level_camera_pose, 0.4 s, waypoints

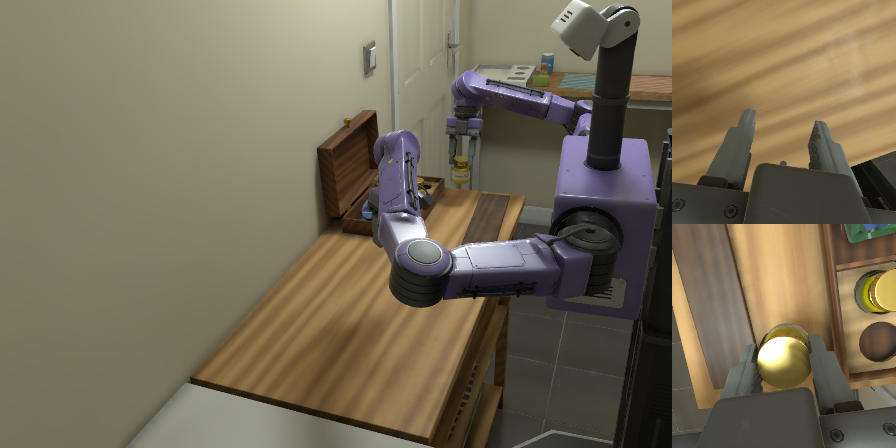R 315 709 1769, -13 94 -31, -92 0 39, 43. L 73 670 1263, -9 99 14, 84 0 54, 49. Base. Camera 1642, -3 45 89, 100 7 0
R579677692487594469408500539043 L518668566491599514584500554049 B500500500

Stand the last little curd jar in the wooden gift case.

R555679709487594470408500539034
